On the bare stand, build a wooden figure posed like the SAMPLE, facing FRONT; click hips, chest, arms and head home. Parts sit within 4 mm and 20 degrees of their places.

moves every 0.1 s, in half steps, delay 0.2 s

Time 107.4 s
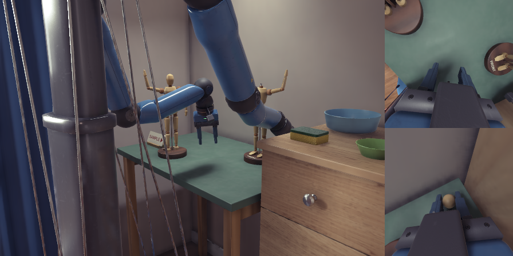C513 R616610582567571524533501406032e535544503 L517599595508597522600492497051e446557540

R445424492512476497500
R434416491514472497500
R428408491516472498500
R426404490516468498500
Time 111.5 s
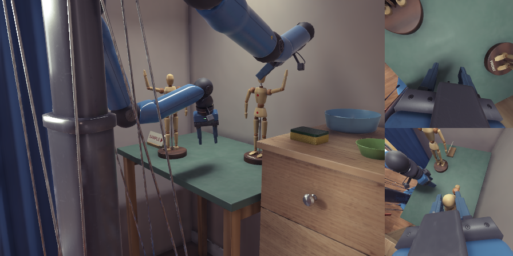C513 R569536605437572528540500592032e558505526 L517599595508597522600492497051e446557540

R500514500
R500516500
R499516502
R499518502
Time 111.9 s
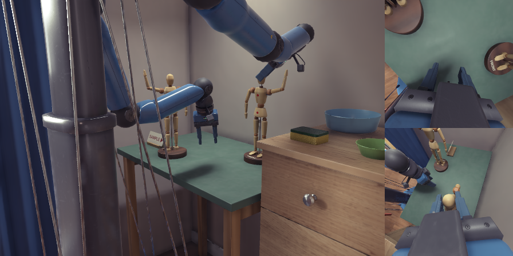C513 R569537605436572528540500592032e558505525 L517599595508597522600492497051e446557540

R499518502
R501518503
R501524503
R503502503500500500500
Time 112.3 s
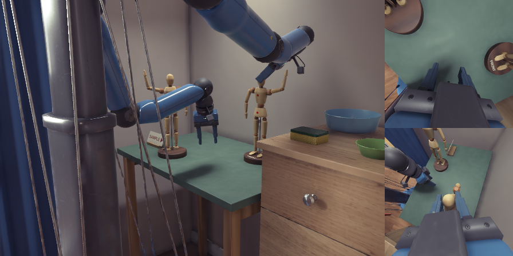C513 R569538605436572528540500592032e558504525 L517599595508597522600492497051e446557540

R501502503498500499500
hold
hold
hold
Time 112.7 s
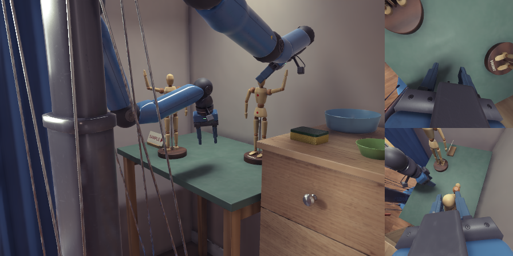C513 R569538605436572528540500592032e558505525 L517599595508597522600492497051e446557540

hold
hold
R501502503500500500514
R499502502
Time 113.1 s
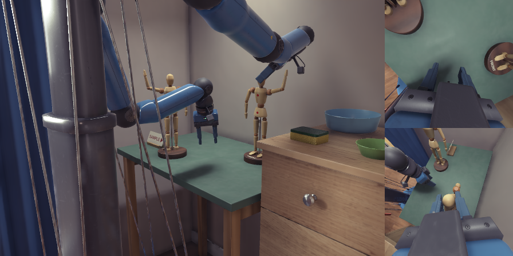C513 R569538605436572528540500592032e558505525 L517599595508597522600492497051e446557540

hold
hold
R503498499
R509488493
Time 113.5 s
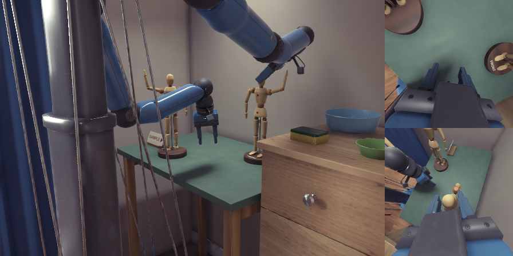C513 R569539605436572528540500592046e558505525 L517599595508597522600492497051e446557540

R519474491
R525454491
R526438496498500499530
R512434507
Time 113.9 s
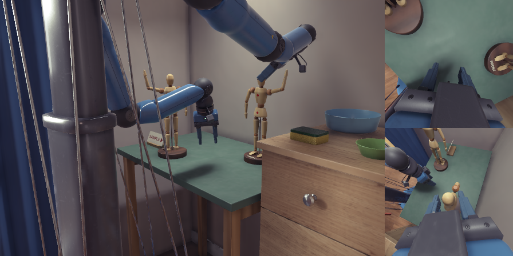C513 R572535604436572528540500592046e561501525 L517599595508597522600492497051e446557540

R494436519
R486450522
R488464517
R494480508
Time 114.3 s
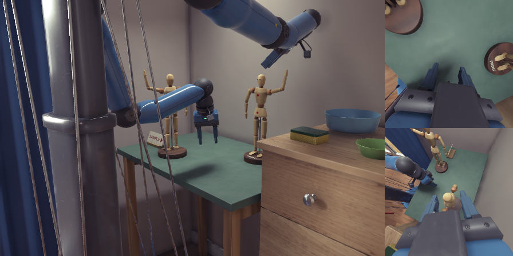C513 R573521606437572527540500592068e562491529 L517599595508597522600492497051e446557540

hold
hold
hold
hold
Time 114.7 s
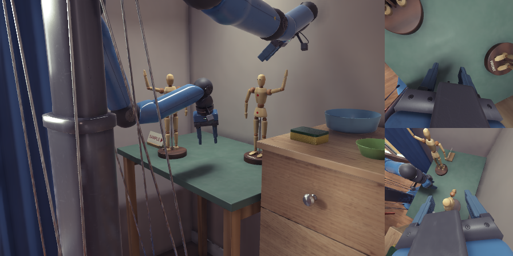C513 R572517608437572527540501592076e562488529 L517599595508597522600492497051e446557540

hold
hold
hold
hold
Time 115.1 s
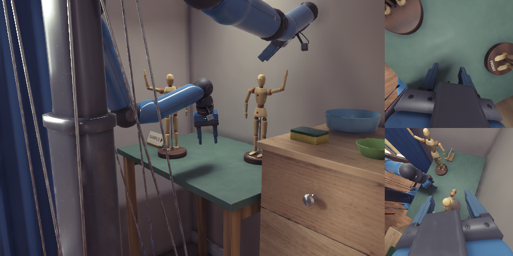C513 R572517608437572527540501592076e562488529 L517599595508597522600492497051e446557540

hold
hold
hold
hold
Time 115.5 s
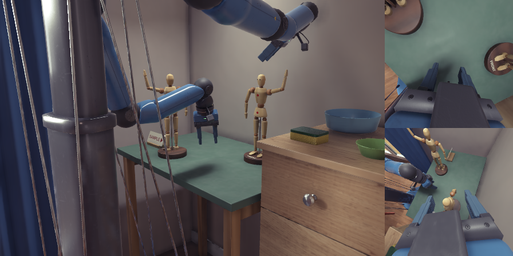C513 R572517608437572527540501592076e562488529 L517599595508597522600492497051e446557540

hold
hold
hold
hold
